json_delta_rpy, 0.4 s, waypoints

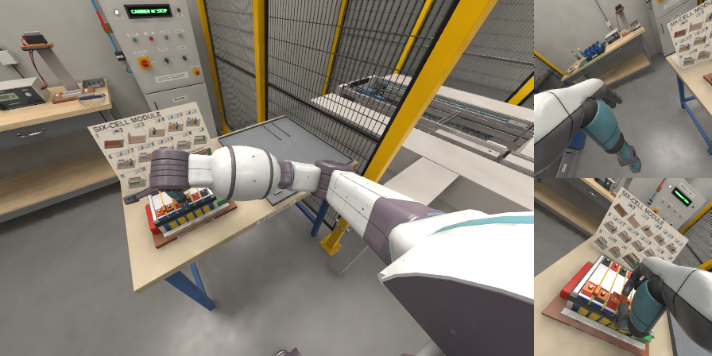R 638 42 128, 3 0 -100, 100 6 3, 7, tips 24 37 133, 27 75 136, 9 55 79. L 456 519 330, 1 0 -100, -94 -34 0, 119, tips 21 14 152, 30 -130 154, 6 -130 154. Base. Head -28 46. Camera 169 -38 618, 61 -33 -72, -47 -88 0

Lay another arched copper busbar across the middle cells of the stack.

{"right": {"position": {"x": 0.4, "y": -0.2, "z": -15.1}, "rotation": {"roll": -0.2, "pitch": 0.0, "yaw": -0.2}, "grip": 0.00, "thumb": {"thumb_x": 0.9, "thumb_y": 5.7, "thumb_z": -1.8}, "index": {"index_x": 0.7, "index_y": -5.3, "index_z": -2.3}, "middle": {"middle_x": 0.0, "middle_y": 0.0, "middle_z": -0.1}}, "left": {"position": {"x": 0.1, "y": -0.1, "z": -0.7}, "rotation": {"roll": 0.0, "pitch": 0.0, "yaw": -0.5}, "thumb": {"thumb_x": -0.1, "thumb_y": 0.0, "thumb_z": 0.0}, "middle": {"middle_x": 0.0, "middle_y": 0.1, "middle_z": 0.0}}, "base": {"forward": 1.0, "left": 0.3, "turn_left": 0.0}}
